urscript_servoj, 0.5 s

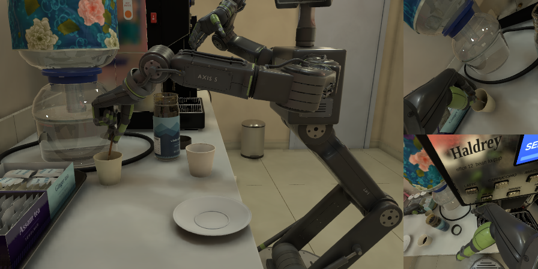R joints 113 44 -55 124 -84 90 -56, 354 -51 335, 5 74 -67, 93 -28 -23, 96, tips 15 -12 123, 21 106 124, 4 106 125, -13 107 122, -28 104 102. L joints 94 65 -84 75 103 -54 -24, 601 405 115, 19 -3 -98, -86 47 -18, 0, tips 15 -37 125, 17 -51 125, 7 -44 65, -10 -41 58, -22 -41 53. Torso joints 371. Camera 415 1186 345, -3 -96 -28, -100 4 0
servoj([1.9639, 0.7766, -0.9686, 2.1666, -1.4677, 1.5729, -0.9720]) # right
rq_move(0) # right
set_thumb([0.015, -0.012, 0.123]) # right
set_index([0.021, 0.106, 0.124]) # right
set_middle([0.004, 0.106, 0.125]) # right
set_ring([-0.013, 0.107, 0.122]) # right
set_little([-0.028, 0.104, 0.102]) # right
servoj([1.6379, 1.1398, -1.4664, 1.3032, 1.7951, -0.9358, -0.4193]) # left
rq_move(255) # left
set_thumb([0.015, -0.037, 0.125]) # left
set_index([0.017, -0.051, 0.125]) # left
set_middle([0.007, -0.044, 0.065]) # left
set_ring([-0.010, -0.041, 0.058]) # left
set_little([-0.022, -0.041, 0.053]) # left
set_torso([0.371])

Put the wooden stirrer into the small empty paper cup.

servoj([1.6522, 1.1372, -1.4596, 1.3016, 1.7911, -0.9554, -0.4121]) # left
rq_move(167) # left
set_thumb([0.015, -0.015, 0.125]) # left
set_index([0.015, -0.080, 0.126]) # left
set_middle([0.007, -0.044, 0.071]) # left
set_ring([-0.010, -0.041, 0.060]) # left
set_little([-0.021, -0.039, 0.057]) # left
